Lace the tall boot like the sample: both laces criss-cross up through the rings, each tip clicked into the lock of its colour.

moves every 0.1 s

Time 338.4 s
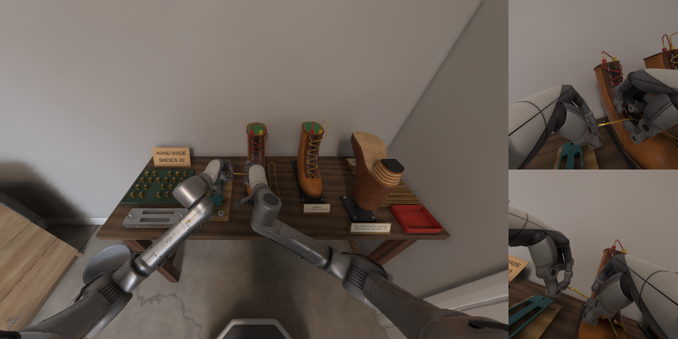C542 R487623378467567567506431572005t517535622i519566623m507547580r489544571e573633281 L472623379546576546501552414000t519456622i519442624m507451568r489454561e399632269 E500542

R497507506501500497500
R497506505500499497500
R498503504500499498500
R499501502
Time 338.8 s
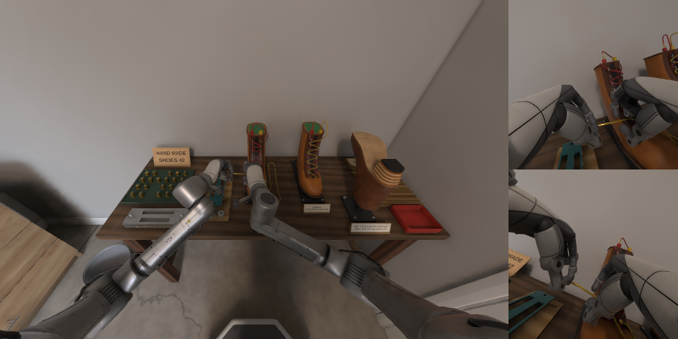C542 R486626381470568567502430571005t517535622i519566623m507547580r489544571e572632283 L472623379546576546501552414000t519456622i519442624m507451568r489454561e399632269 E500542

Lt500495498
Lt500495498
Rt500501500i500499500 Lt500495498
Rt501504500i500496500 Lt500495498
R501499499 Lt500495498
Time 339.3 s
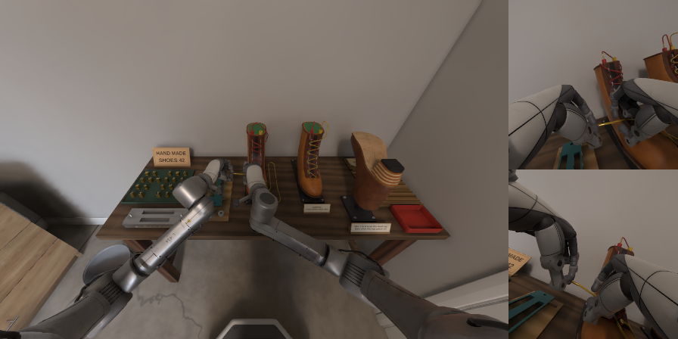C542 R485627381470568567502430571002t518537622i519564623m507547580r489544571e572632283 L472623379546576546501552414000t519456622i519442624m507451568r489454561e399632269 E500542

Rt500504500i500496500 Lt500495498
Rt501504500i501496500 Lt500495498
Rt501504500i501496500 Lt500495498
Rt501504500i501495500 Lt500495498
Rt501504500i500496500 Lt500495498
Rt501504500i500495500 Lt499495498
